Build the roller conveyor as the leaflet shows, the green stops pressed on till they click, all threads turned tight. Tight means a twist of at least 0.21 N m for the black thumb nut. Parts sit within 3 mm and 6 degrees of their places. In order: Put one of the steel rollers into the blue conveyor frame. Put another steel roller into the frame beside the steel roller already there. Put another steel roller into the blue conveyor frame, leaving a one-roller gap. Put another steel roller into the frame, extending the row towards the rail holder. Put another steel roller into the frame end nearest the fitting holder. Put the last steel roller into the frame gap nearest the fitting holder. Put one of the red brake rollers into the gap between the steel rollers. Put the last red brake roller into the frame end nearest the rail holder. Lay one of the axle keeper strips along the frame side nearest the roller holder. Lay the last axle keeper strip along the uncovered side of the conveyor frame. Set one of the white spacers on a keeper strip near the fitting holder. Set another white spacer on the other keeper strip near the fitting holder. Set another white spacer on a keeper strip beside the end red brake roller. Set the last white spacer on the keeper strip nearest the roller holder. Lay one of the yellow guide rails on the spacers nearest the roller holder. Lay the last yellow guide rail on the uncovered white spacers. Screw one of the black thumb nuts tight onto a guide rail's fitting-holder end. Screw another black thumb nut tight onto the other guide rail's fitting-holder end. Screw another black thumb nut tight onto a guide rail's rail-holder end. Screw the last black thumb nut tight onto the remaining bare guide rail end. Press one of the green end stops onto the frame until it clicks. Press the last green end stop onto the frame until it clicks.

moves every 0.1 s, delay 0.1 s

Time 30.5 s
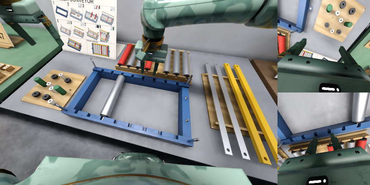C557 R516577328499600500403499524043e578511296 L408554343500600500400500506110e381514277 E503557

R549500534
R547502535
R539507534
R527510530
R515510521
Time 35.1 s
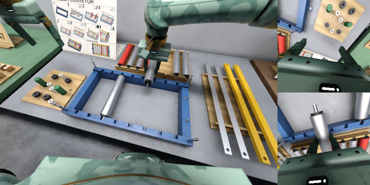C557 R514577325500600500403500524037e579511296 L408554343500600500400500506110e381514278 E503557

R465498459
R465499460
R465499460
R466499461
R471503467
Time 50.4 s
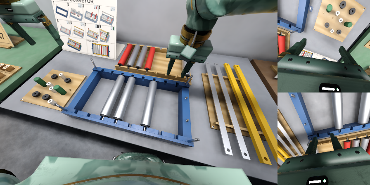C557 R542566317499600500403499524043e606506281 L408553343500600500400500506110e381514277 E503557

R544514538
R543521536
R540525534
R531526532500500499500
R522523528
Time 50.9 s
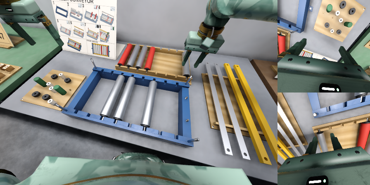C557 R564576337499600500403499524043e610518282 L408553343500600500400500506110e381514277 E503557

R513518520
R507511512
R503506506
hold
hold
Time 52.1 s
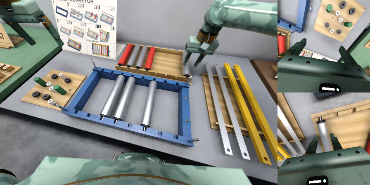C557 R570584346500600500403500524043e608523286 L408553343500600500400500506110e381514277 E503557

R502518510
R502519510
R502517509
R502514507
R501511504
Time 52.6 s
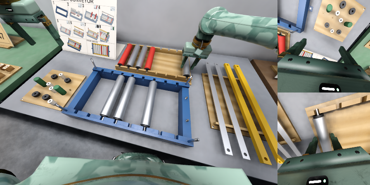C557 R571593351500600499403500524043e604529289 L408553343500600500400500506110e381514277 E503557

R500505502
hold
hold
R501499499501500499460
R501500499500500499460
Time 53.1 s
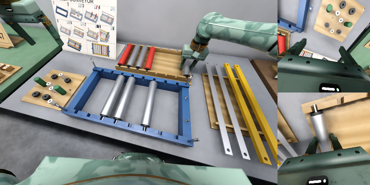C557 R571596352500600500403500524043e604530289 L408553343500600500400500506110e381514277 E503557

R500500500500500500463
hold
hold
hold
R500495499
R500489500
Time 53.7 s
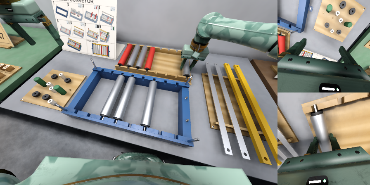C557 R571596352500600500403500524037e604530289 L408553343500600500400500506110e381514277 E503557

R500480500
R499472499
R500462500
R500454499
R497450495
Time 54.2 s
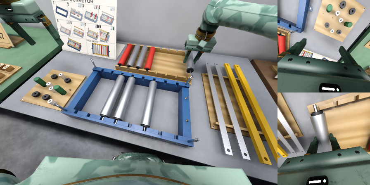C557 R571579352500600500403500524037e604522288 L408553343500600500400500506110e381514277 E503557

R493451489
R484467476
R477485463
R473495456
R472497455
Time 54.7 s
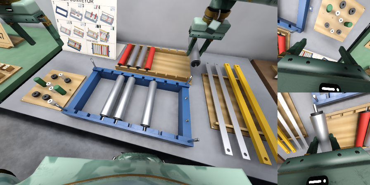C557 R563565340501600501403500524037e606513284 L408553343500600500400500506110e381514277 E503557

R471498455
R471498454
R471498454499499501500
R471499455
R470499454
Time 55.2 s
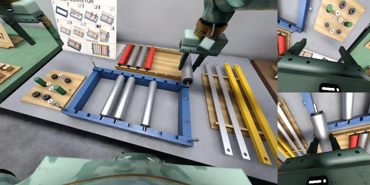C557 R546565313500600500403500523037e608506279 L408553343500600500400500506110e381514277 E503557

R470498454
R471498454
R472499455500500501500
R473502458
R475506462
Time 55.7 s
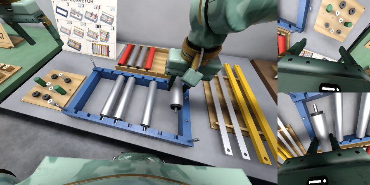C557 R532565292500600500403500524037e603499279 L408553343500600500400500506110e381514277 E503557

R482514472
R490522483
R495527492
R498527497
R500521498
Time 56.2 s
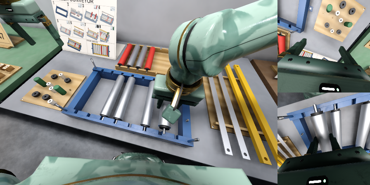C557 R525578282500600499403500523037e593501286 L408553343500600500400500506110e381514277 E503557

R500513499
R500505499
hold
R500499499
hold
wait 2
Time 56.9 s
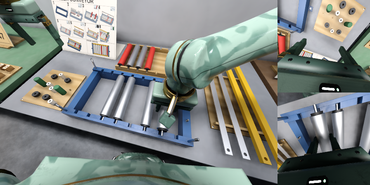C557 R525582281500600500403500523037e593503288 L408553343500600500400500506110e381514277 E503557

hold
R500499500
R501501502500500500500
R501502503
R501503503499501500500
R501503502
R501503501
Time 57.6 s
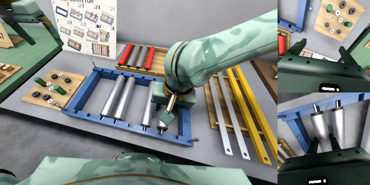C557 R526583283500600498403500524037e593505288 L408553343500600500400500506110e381514277 E503557

R500503501
R500504500
R500504500501500500500
R500504500
R500504499
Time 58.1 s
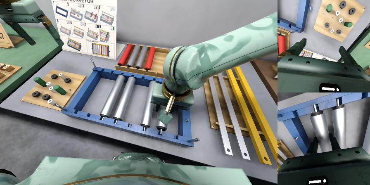C557 R526587283500600498403500524037e593507289 L408553343500600500400500506110e381514277 E503557

R500504499501500500500
R500504499502500500500e500505502
R500504499
R500504500
R500504500501500500500
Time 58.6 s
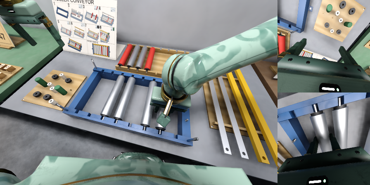C557 R526591284499600500403500524037e593511291 L408554344500600500400500506110e381515278 E503557

R501504500
R500504499
R500504499501500499510
R500502499501500499506
R500499500500500500500
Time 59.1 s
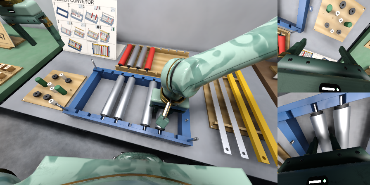C557 R526593284500600501403500524046e592512292 L408554344500600500400500506110e381515278 E503557

hold
hold
R500500499
hold
hold
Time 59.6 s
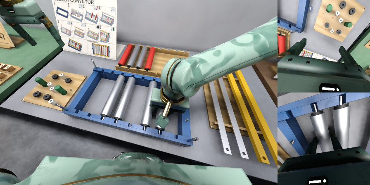C557 R526592284500600501403500524043e592511292 L408554344500600500400500506110e381515278 E503557

R500493499 L506500498500500500460
R501485499 L514501496500501500460
R502474500 L527503494501502500460
R507465501 L539505492501502500475
R525466505500498500500 L550507489501502500500
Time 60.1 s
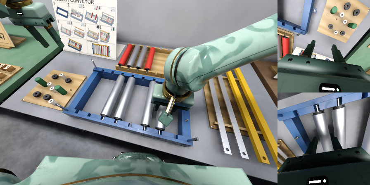C557 R527584284500600501403500524043e593507289 L417556342500600501400500507044e382514278 E503557

R544474509499496500500 L557508488501503500500
R555482511499495500500 L560508487501503500500
R558486510500495499500 L560508487500503499500
R559487506500495499500 L559509488500503499500
R560487503499495499500 L559510489501503499500
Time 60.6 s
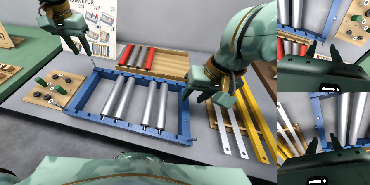C557 R555571289498600501401498515043e623508264 L451561335500600502401500513044e394511289 E503557

R561488498499496498500 L559511497501504499500
R558488494500496498500 L557514507501504499500
R551489491500495498500 L550518523501504499500
R543491490499496498500 L541521536501503499500
R530494492499498499500 L533523545502503499500
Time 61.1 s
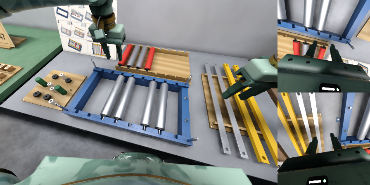C557 R583565285499600500400499507043e637521239 L479570342501600503402500520044e417514303 E503557

R518497495499499499500 L528523549502503499500
R509498497 L521522545502503500500
L515521538
L509517527
L504510516
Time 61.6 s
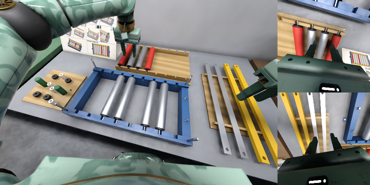C557 R588564284499600500400499506043e638524235 L490581363501600504403500523044e440525308 E503557

L501504508
L499501503
hold
hold
hold
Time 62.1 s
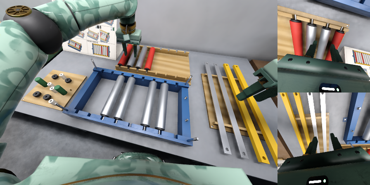C557 R588564284499600500400499506043e638524235 L490583365501600505403499523044e442527309 E503557

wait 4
L500499499
hold
hold
L500504502
L501509505500500499500
L502515507
L502519509
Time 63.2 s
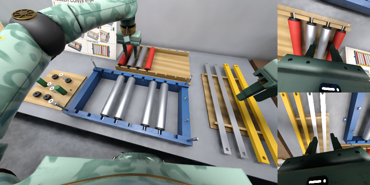C557 R588564284499600500400500506043e638524235 L491585367502600505403500523044e443528309 E503557

L502520510
L503517509
L502514507
L501510505
L501505503
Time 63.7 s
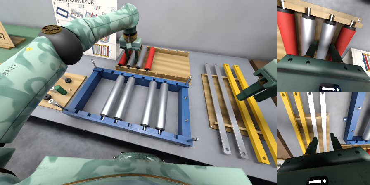C557 R588564284500600500400500506043e638524235 L492596372501600505403500523044e452536308 E503557

L501501501
L500500500
L499500500500500500460
L500499500500500500460
L500499499500500500462
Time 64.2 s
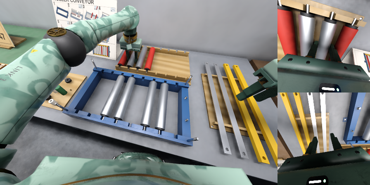C557 R588564284499600500400500506043e638524235 L492596372502600505403500523037e453536308 E503557

L500499499
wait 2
L500494499
L500488499
L500478500
L499470499
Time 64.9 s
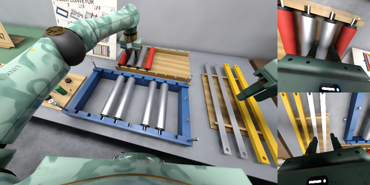C557 R588564284499600499400499506043e638524235 L492593372501600504403500523037e453534308 E503557

L497462494
L493458487e475473501
L486469475501500502500e459474500
L479486463501500503500e446481497
L475496455500500503500e446486494
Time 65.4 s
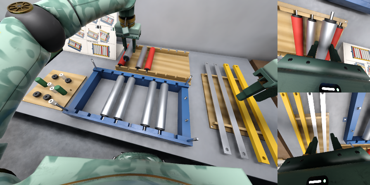C557 R588564284499600500400499506043e638524235 L488576365499600506403498523037e435523308 E503557

L473498451500500504500e449486489
L474499450500500504500e456486487
L474500450500500504500
L473499450500500504500
L473499451500500504500
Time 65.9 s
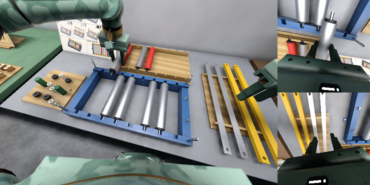C557 R588564284499600499400499506043e638524235 L474576338492599508403491523037e411515300 E503557

L471499452500500504500
L468499453500500504500
L465499456500500504500
L462499458500500504500
L465503465500500504500
